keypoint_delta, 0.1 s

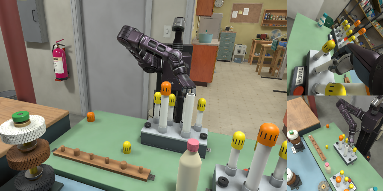R 213 338 818, -1 100 -2, 56 -2 -83, 19, tips 13 22 104, 20 53 105, 6 54 105, -8 36 47, -18 35 42. Base. Camera 1451, 1 37 93, 100 -3 0

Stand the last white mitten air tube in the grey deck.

R500506500508500488492501513t501514496i499494498m500493497r500500500l501499501 B500500500
